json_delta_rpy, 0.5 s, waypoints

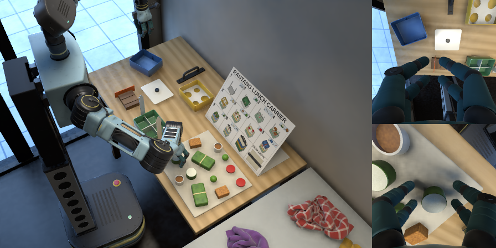R 382 -234 842, -1 0 -100, -70 71 1, 61, tips 19 -39 131, 19 38 131, -19 39 131, -19 -39 131. L 463 304 1146, 0 0 -100, 17 -99 0, 15, tips 19 15 131, 19 -15 131, -19 -15 131, -19 15 131. Base. Camera 28 -1145 2312, 26 57 -78, 91 -41 0

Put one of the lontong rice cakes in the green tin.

{"right": {"position": {"x": -0.5, "y": -0.3, "z": -0.8}, "rotation": {"roll": 0.0, "pitch": -0.1, "yaw": -0.1}, "grip": 0.35, "thumb": {"thumb_x": 0.0, "thumb_y": 12.4, "thumb_z": 0.0}, "index": {"index_x": 0.0, "index_y": -11.9, "index_z": 0.0}, "middle": {"middle_x": 0.0, "middle_y": -12.3, "middle_z": 0.0}, "ring": {"ring_x": 0.0, "ring_y": 12.2, "ring_z": 0.0}}, "left": {"position": {"x": 0.1, "y": 0.0, "z": 0.0}, "thumb": {"thumb_x": 0.0, "thumb_y": 0.6, "thumb_z": 0.0}, "index": {"index_x": 0.0, "index_y": 0.1, "index_z": 0.1}, "middle": {"middle_x": 0.0, "middle_y": 0.0, "middle_z": 0.1}, "ring": {"ring_x": 0.0, "ring_y": 0.1, "ring_z": 0.0}}, "base": {"forward": 0.2, "left": 0.0, "turn_left": 0.0}}
